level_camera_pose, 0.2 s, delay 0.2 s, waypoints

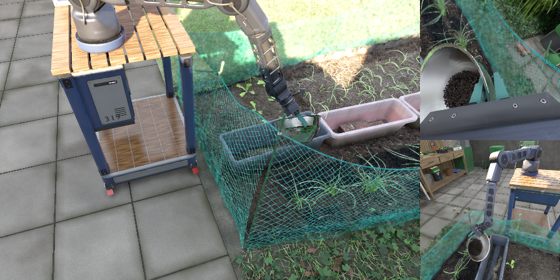R 459 986 1042, 64 61 -47, -9 -54 -84, 18. Camera 1478, 0 73 69, 100 -1 0
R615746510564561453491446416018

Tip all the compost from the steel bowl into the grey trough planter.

R614746510564561454490447416000
